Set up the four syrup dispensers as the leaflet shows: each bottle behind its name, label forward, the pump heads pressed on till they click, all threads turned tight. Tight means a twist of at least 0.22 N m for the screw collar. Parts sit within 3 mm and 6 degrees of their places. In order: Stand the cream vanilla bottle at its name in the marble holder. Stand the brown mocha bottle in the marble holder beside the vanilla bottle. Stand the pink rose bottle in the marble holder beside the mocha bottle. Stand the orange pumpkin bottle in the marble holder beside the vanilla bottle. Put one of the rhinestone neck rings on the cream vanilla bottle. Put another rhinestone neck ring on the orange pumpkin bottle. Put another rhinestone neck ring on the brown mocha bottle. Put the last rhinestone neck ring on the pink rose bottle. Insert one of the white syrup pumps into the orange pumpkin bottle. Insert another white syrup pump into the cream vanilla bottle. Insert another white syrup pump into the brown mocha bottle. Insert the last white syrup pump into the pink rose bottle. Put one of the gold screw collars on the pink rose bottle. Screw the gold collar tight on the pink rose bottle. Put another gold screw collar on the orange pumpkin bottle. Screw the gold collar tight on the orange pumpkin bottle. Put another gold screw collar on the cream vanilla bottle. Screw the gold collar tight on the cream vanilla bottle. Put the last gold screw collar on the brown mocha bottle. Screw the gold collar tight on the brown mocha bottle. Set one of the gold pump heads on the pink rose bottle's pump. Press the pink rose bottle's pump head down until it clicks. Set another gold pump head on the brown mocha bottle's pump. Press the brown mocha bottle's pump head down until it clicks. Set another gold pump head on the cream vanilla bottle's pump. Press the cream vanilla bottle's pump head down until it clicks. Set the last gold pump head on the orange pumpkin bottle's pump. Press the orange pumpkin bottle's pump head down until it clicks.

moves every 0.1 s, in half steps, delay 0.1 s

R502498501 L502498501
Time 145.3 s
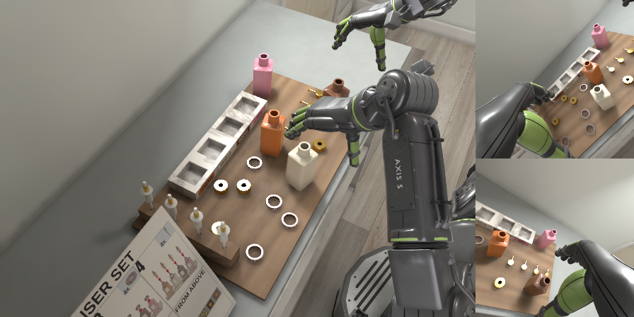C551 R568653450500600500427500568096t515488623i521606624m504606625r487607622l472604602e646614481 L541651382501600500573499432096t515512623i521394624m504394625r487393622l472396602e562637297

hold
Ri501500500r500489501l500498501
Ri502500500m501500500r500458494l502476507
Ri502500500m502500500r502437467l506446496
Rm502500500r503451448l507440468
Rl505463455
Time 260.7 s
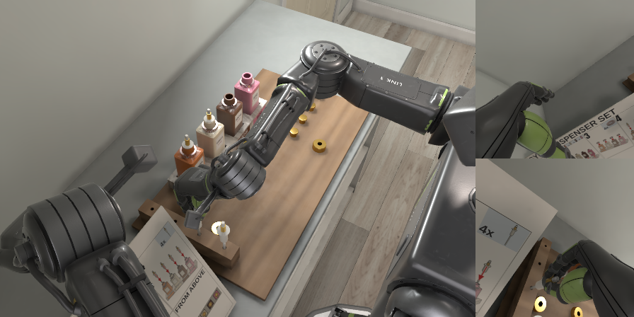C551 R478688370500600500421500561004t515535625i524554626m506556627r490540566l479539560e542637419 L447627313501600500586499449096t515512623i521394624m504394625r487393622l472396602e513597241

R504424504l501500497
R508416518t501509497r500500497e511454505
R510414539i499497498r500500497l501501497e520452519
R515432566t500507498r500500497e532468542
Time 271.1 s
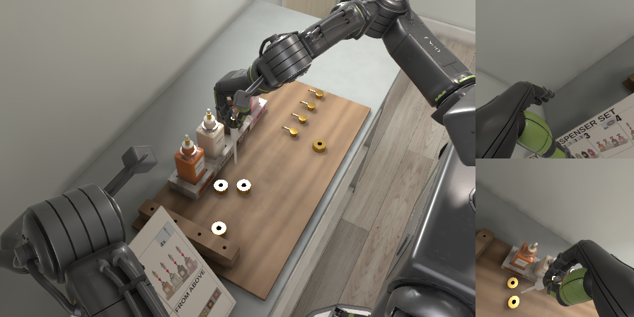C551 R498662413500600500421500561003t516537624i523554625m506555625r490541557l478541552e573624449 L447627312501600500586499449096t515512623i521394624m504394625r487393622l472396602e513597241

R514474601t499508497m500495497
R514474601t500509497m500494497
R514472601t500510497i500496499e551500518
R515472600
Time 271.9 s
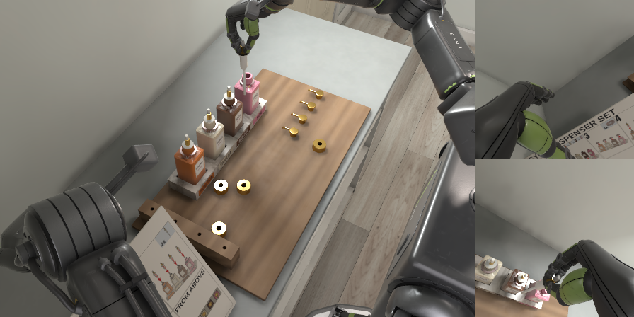C551 R504651458500600500421500561002t515538624i524553625m506555625r490542556l478542551e594627458 L447627313501600500586499449096t515512623i521394624m504394625r487393622l472396602e513597241

R514478593e510494501
R509500563
R505522530
R503522508501500501500
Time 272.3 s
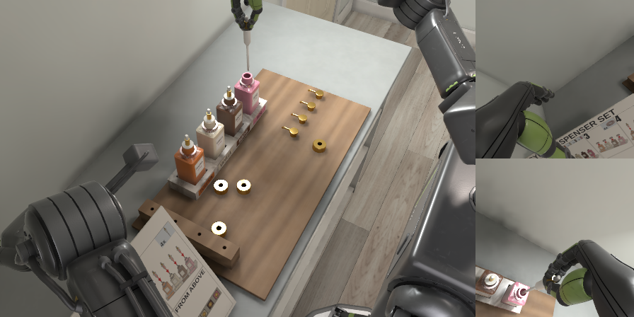C551 R506650475501600500421501561002t515538624i524553625m506555625r490542556l478542551e597627458 L447627313501600500586499449096t515512623i521394624m504394625r487393622l472396602e513597241

Rt499506498i499499499m500495497
hold
hold
Ri500499500m500495498
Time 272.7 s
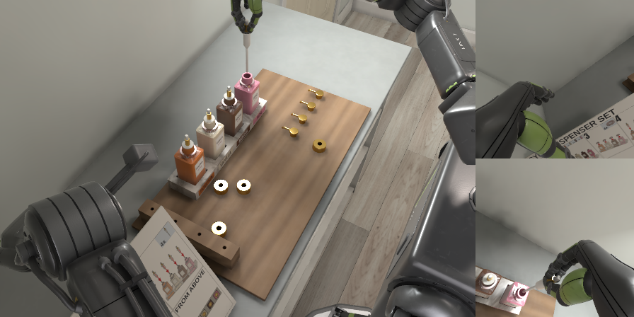C551 R506652476500600500421500561002t515537624i523554625m506556625r490542556l478542551e598628459 L447627313501600500586499449096t515512623i521394624m504394625r487393622l472396602e513597241

hold
hold
R503498497
hold
R501498499
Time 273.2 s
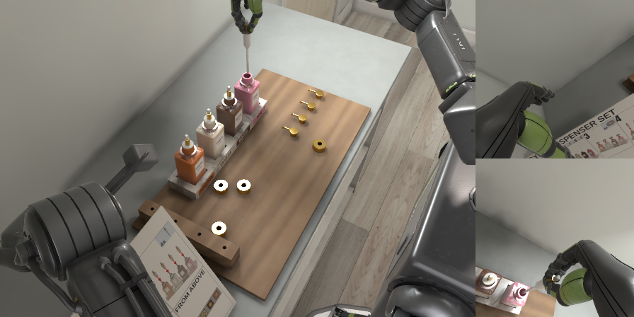C551 R506652476500600500421500561003t515537624i524554625m506556625r490542556l478542551e598628459 L447627313501600500586499449096t515512623i521394624m504394625r487393622l472396602e513597241

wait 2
R506512497504500504500
R508528494509500508500
R508548497
R506564500
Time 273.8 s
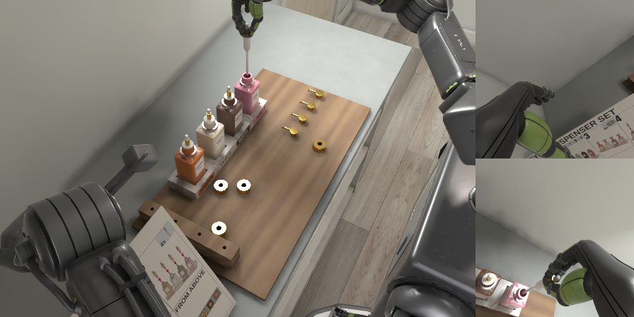C551 R506655475497600504421496561003t515537624i524554625m506556625r490542556l478542551e601630460 L447627313501600500586499449096t515512623i521394624m504394625r487393622l472396602e513597241

R501570501
R500564500
R501552499
R503540497
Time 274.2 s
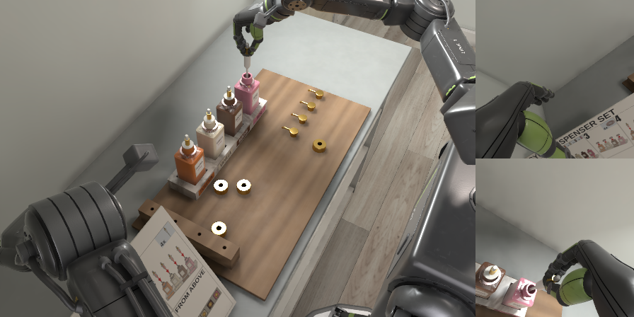C551 R506670476497600504421495561003t515537624i524554625m506556625r490542556l478542551e603637461 L447627313501600500586499449096t515512623i521394624m504394625r487393622l472396602e513597241

R503538497e507508501
R503542500
R503542500
R501536499
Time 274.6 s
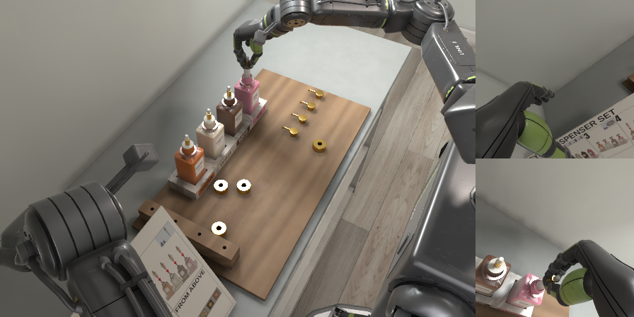C551 R507679476496600504421495561003t515537624i524554625m506556625r490542556l478542551e605639461 L447627313501600500586499449096t515512623i521394624m504394625r487393622l472396602e513597241

R501520499
hold
hold
Rm499494497
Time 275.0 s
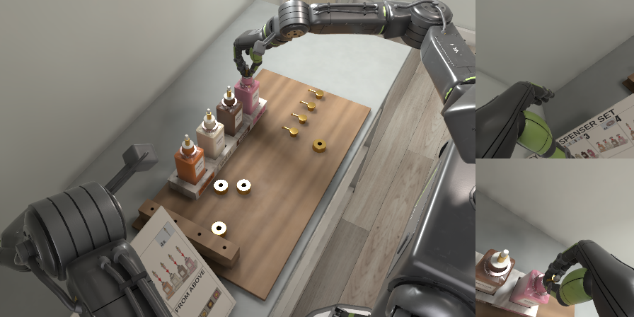C551 R507685476496600504421495561003t515537624i524554625m506556625r490542556l478542551e605642461 L447627313501600500586499449096t515512623i521394624m504394625r487393622l472396602e513597241

Rt499504499i500499500m500495498
Rt500501500m500498500
Rt500499500i500501500m500501500
Rt500497500i500504500m500504500
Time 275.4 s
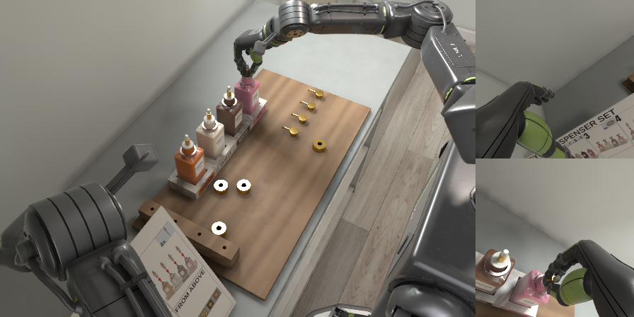C551 R507685475496600504421495561003t515537624i524554625m506556626r490542556l478542551e605641461 L447627313501600500586499449096t515512623i521394624m504394625r487393622l472396602e513597241

Rt500495500i500506500m500506500
Rt500491500i500512500m500510500r500499502l500499501
Rt500495500i500509500m500506500r500498506l500498505
Rt500497500i500505500r500500505l500499504
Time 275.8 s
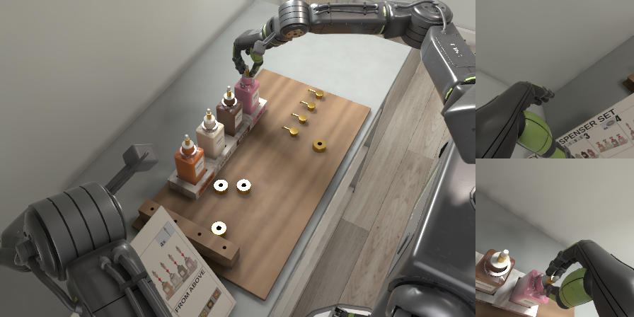C551 R507685476496600504421495561015t515531624i524561625m506563626r490542557l478541552e605641461 L447627313501600500586499449096t515512623i521394624m504394625r487393622l472396602e513597241

Rr500499503l500499502
Rr500500502l500500502
Rr500500502
Rr500500502
R501494499r500500502l501500502
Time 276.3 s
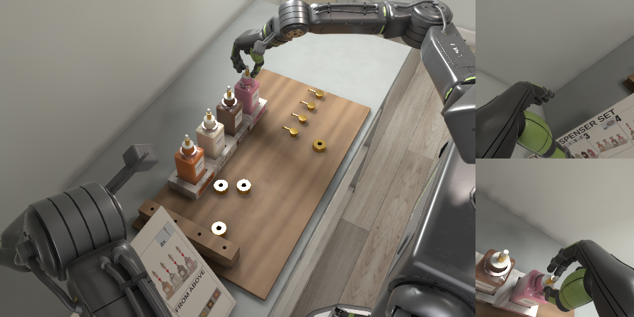C551 R507685476496600504421495561023t515528624i524566625m506566626r490541563l478540556e605641461 L447627313501600500586499449096t515512623i521394624m504394625r487393622l472396602e513597241

R501474501497500497500r500500502
R503450500494500494500r500500502
R515432490494498494500r500499501l500499501
R531432479496496496500t500494500i500506500m500506500
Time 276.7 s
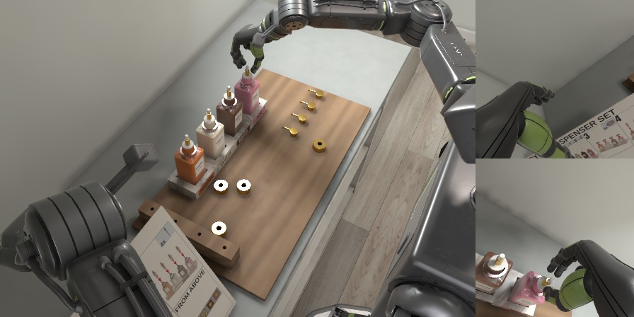C551 R507679476498600502421498561023t515528624i524566625m506566626r490541565l479540559e604640461 L447627313501600500586499449096t515512623i521394624m504394625r487393622l472396602e513597241

R550478468t500486500i500514500m500514500
R565534457500496500500t500487500i500513500m500513500
R572564453e574520501
R572568453e569518497
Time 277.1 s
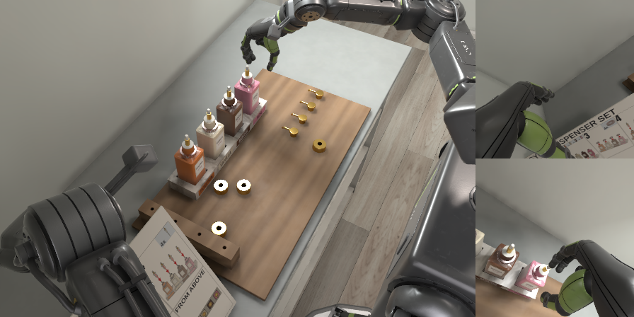C551 R516675469500600500419500559046t515517624i524577625m506577626r490540566l478539559e612639462 L447627313501600500586499449096t515512623i521394624m504394625r487393622l472396602e513597241

R568568454499496499500e566518494
R568568454
R569566453500496500500
R569566453
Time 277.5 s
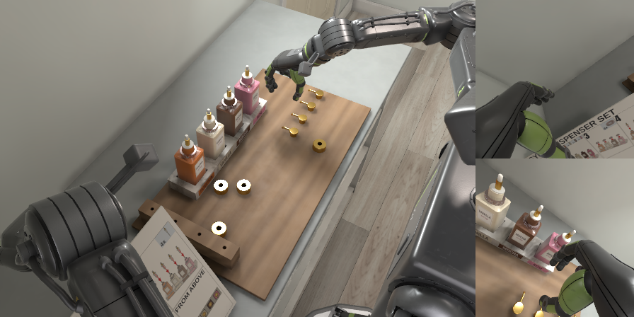C551 R532691459500600500418500557051t515514624i524580625m506580626r490540566l478539559e628643460 L447627313501600500586499449096t515512623i521394624m504394625r487393622l472396602e513597241

R569568453497498500500
R568566454497496500500
R561558459
R551548463500498500500
